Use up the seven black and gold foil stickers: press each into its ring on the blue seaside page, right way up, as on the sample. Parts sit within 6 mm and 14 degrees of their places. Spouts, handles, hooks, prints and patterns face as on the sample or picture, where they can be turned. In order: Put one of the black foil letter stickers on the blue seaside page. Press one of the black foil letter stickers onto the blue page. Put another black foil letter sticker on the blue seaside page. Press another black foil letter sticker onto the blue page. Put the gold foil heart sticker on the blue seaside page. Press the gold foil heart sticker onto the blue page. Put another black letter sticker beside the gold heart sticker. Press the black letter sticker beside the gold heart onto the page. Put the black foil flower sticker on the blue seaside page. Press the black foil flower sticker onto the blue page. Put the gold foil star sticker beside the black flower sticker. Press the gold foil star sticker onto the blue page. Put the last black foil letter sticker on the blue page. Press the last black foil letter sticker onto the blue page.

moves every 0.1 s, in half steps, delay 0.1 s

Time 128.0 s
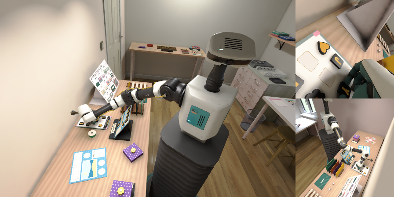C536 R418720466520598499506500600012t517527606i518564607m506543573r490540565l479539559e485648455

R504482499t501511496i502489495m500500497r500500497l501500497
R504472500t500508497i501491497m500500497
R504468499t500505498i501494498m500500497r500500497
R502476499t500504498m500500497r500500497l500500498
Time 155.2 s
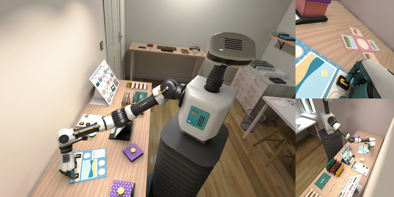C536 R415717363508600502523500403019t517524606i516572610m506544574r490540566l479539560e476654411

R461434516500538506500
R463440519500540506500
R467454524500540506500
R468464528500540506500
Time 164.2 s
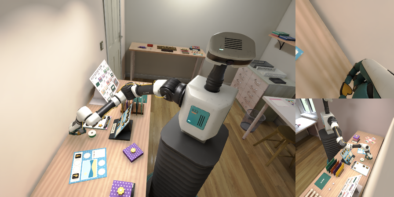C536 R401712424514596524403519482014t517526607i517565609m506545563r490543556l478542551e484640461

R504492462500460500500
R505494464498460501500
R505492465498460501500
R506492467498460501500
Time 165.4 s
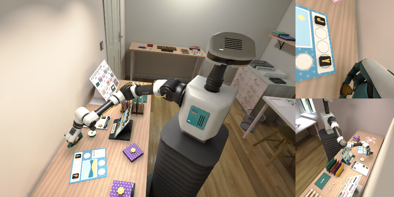C536 R403711405491597524449516416014t517526607i517565609m506545563r490543556l478542551e483640459

R513498478497462499500
R513498480497464499500
R514498481497464499500
R513500484497464499500
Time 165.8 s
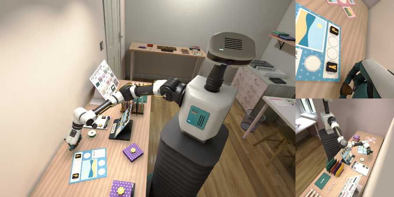C536 R405711401487597519472515405014t517526607i517565609m506545563r490543556l478542551e482640458

R513500484497462499500
R515502483497462499500
R517502484497460497500
R518502486497460497500
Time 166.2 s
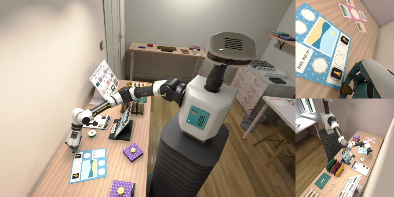C536 R407712398483598513497513401014t517526607i517565609m506545563r490543556l478542551e481642455

R518502486497460497500
R518504486497460497500
R519502488497460497500
R522504489497460497500
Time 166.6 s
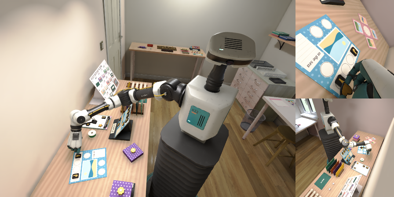C536 R410713395482598506525510404014t517526607i517565609m506545563r490543556l478542551e479645450

R520504490499460496500
R522506489498460494500
R522504491498460494500
R523506493499460496500
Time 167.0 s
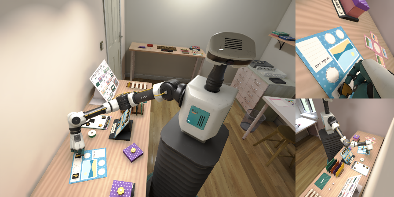C536 R414715393485599499551507414014t517526607i517565609m506545563r490543556l478542551e478649442

R524506495499460496500
R524506495498460494500
R525506497498460494500
R525506497500460494500
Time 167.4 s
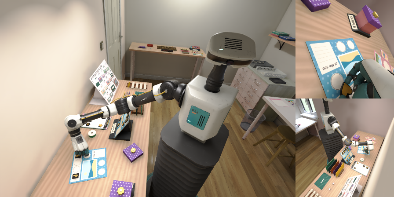C536 R418717391489599494573504432014t517526607i517565609m506545563r490543556l478542551e477651434

R523504499500462494500
R521502498500468496500
R517502500501476497500
R511500500501486497500
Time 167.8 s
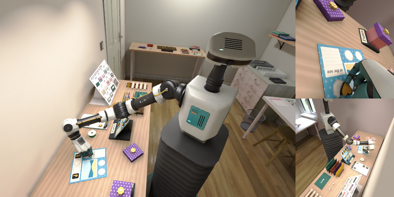C536 R422718391494599491588501452014t517526607i517565609m506545563r490543556l478542551e476652425

hold
R503496501500500500500
hold
hold
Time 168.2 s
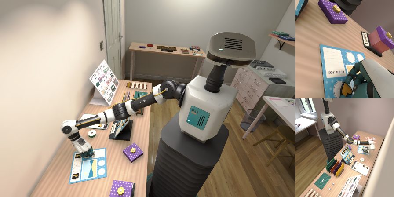C536 R423719391496599491589500455014t517526607i517565609m506545563r490543556l478542551e475652422

R504494500
R504496500500502500500
R503504501500510500500
R503512503500516500500t498510495i503487493
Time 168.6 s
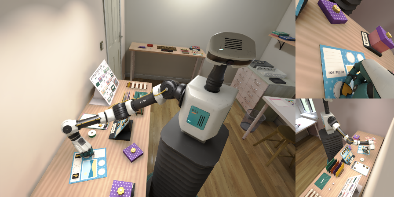C536 R423719391496599491589500454014t517526607i517565609m506545563r490543556l478542551e476652423

R503514503501512502500
R503510501
R504504499
hold
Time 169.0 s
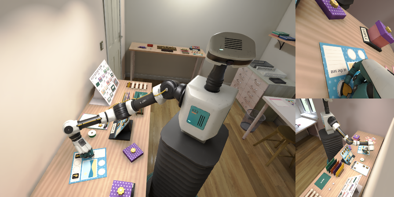C536 R422722391494599491586500449014t515526607i519565608m506545563r490543556l478542551e476653424

hold
R504498500t500505498i500493498
R503496501t501500500i500499500
R503488501t500498500i500502500
R500480500t499495500i500504500
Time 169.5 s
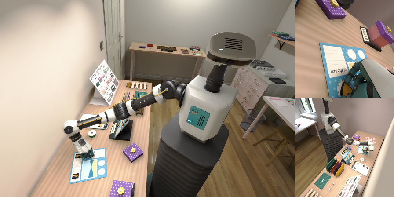C536 R422722391494599491586500449014t515526607i518565609m506545563r490543556l478542551e476653424

R485478506506502509500t499494500i499507499m500499503r500499502l500499501
R471484509509502516500t501498499i499505499m500500506r500498504l501498504
R475494508507502512500m500500506r500499503l500499503
R489502504i499500500m500500506r500499506l501498505
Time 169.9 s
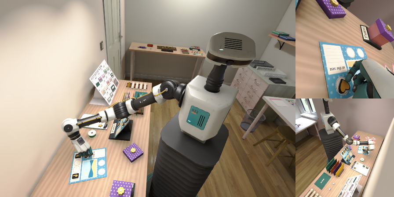C536 R419719392489599494585506448022t514521607i518571608m506544566r490542558l478541552e476652425

R500510500t501501500m500499505l500500503
R503512501501500502500m500499504r500499505l500500503
Rr500500502l500500502
Rr500500502
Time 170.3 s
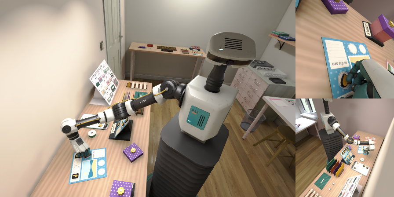C536 R417720393488599495585508448020t516522607i517571606m506543573r490541564l478540557e475652422

Rm500500501
Ri499502502l500500501
hold
R503498501i499502503
R503486501l501499501
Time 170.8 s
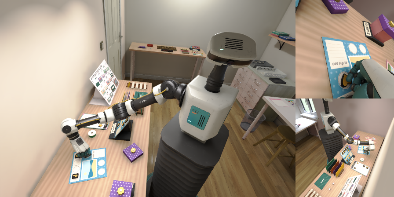C536 R417720393487599495585508448020t516523607i517571606m506543574r490541566l478540559e475652422

R504474509
R505466522500500500500
R511468539502502499500i500500499
R522474554503502497500i500499499
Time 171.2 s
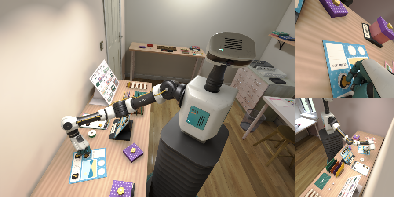C536 R417716395487599496585509448020t516523607i516572609m506543574r490540566l479539560e475651427

R532480558504502494500i500499499
R539482555506502493500
R541484544506504493500
R536486535506502493500
